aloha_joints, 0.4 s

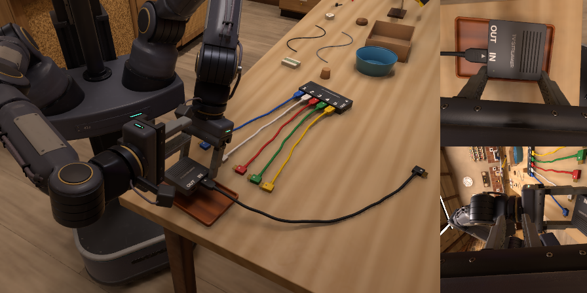R joints -3 78 32 24 29 102 -4, 581 70 206, -49 85 -16, 7 -14 -99, 24. L joints 9 38 22 96 -26 44 -39, 522 116 53, 13 -28 -95, -90 -43 0, 74. Torso joints 435. Camera 1076 -88 616, -68 32 -66, 43 90 -1
[0.158, 0.657, 0.386, 1.670, -0.462, 0.773, -0.689, 0.68, -0.045, 1.360, 0.563, 0.416, 0.502, 1.788, -0.074, 0.22, 0.435]

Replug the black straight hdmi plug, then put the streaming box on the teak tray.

[0.163, 0.692, 0.369, 1.679, -0.480, 0.727, -0.689, 0.50, -0.045, 1.360, 0.563, 0.416, 0.502, 1.788, -0.074, 0.22, 0.435]
